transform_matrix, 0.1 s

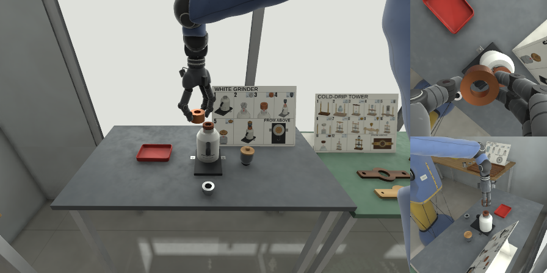R 813 -181 246, 1 1 -100, 46 -89 0, 47, tips 0 -35 176, 15 34 177, -15 34 178. Base. Camera 142 -29 584, 81 -22 -54, -27 -96 0
matrix: 0.890 0.455 0.006 0.813 0.455 -0.890 0.008 -0.181 0.009 -0.005 -1.000 0.246; gripper: 0.047; thumb: 0.000 -0.035 0.176; index: 0.015 0.034 0.177; middle: -0.015 0.034 0.178
base: 0.000 0.000 0.000

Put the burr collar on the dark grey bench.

matrix: 0.906 0.424 0.005 0.797 0.424 -0.906 0.008 -0.134 0.008 -0.005 -1.000 0.223; gripper: 0.032; thumb: 0.000 -0.003 0.164; index: 0.015 0.010 0.170; middle: -0.015 0.009 0.170
base: 0.000 0.000 -0.001
